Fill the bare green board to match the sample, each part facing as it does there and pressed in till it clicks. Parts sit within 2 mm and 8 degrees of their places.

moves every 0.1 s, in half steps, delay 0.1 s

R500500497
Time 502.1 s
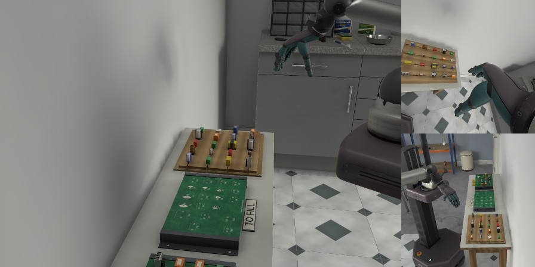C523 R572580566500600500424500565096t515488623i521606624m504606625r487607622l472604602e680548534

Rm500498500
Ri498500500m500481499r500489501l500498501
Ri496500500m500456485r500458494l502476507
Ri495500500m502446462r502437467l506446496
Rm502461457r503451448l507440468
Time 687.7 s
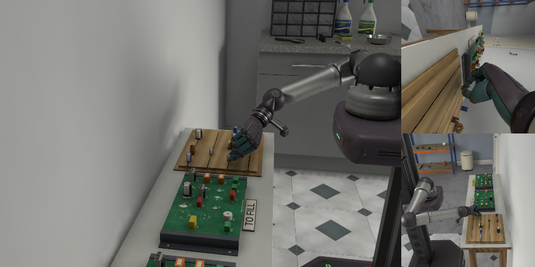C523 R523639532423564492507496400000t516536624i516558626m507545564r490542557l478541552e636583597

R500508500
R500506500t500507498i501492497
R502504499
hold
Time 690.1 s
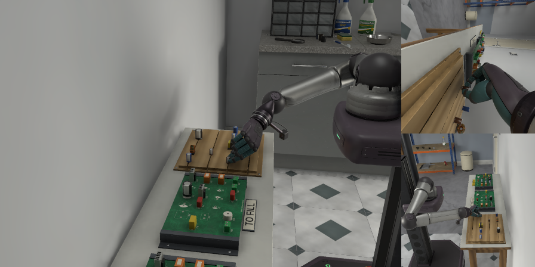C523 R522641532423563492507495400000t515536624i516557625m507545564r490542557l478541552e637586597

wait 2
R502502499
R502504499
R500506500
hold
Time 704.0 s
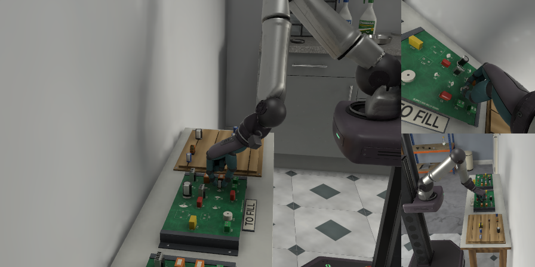C523 R511636489496600503402496518002t516535624i516558625m507545564r490543557l478541552e552515536

R503506501
R503506501t501507498i501494498
Rt501509497i501492498r500500499
Rt501510496i501491497m500500499l500500499
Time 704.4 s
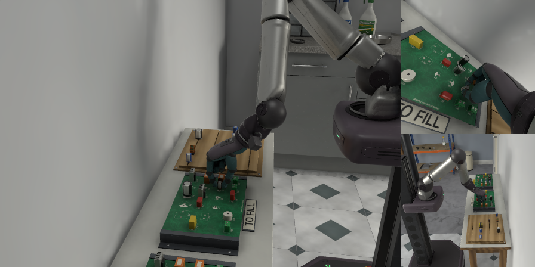C523 R512637489496600503402496518001t516535624i516558625m507545564r490543557l478541552e552516536

Rt501511496i502489496
Rt501512496i502487495r500500499
Rt501513496i502486495
hold
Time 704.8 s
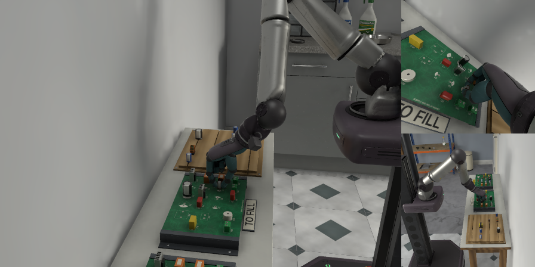C523 R511637489496600503402496518000t516536623i516558625m507545563r490543556l478541551e552516536

Rt503521492i504479491
Rt503527488i505473487
R503506503
R503510503t503527487i505473486
R503514503
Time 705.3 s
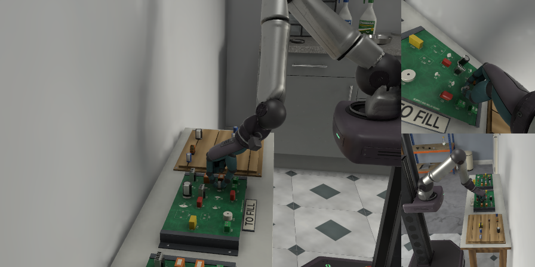C523 R511637489496600503402496518000t516537623i517557625m507545563r490543556l478541551e552516536

R503516503i505472486
R505514502
R505514502
hold
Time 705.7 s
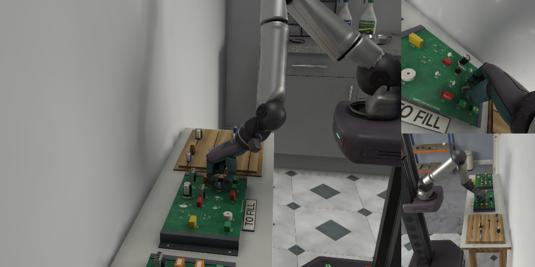C523 R511639489496600503402495518000t516537623i516557625m507545563r490543556l478541551e551517536

hold
hold
R503504503t502514495i503485494
R503500503t501500500i500499500
Rt500498500i500502500
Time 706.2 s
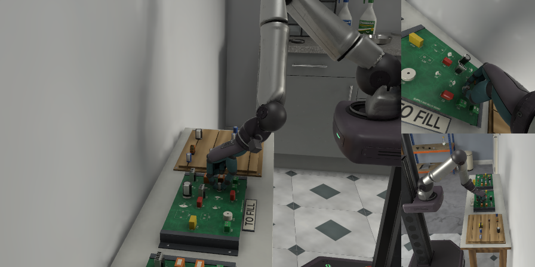C523 R512639489496600503402495519000t516537623i516558625m507545563r490543556l478541551e550517536

Rt500497500i499503500
hold
R504496500
R503486501
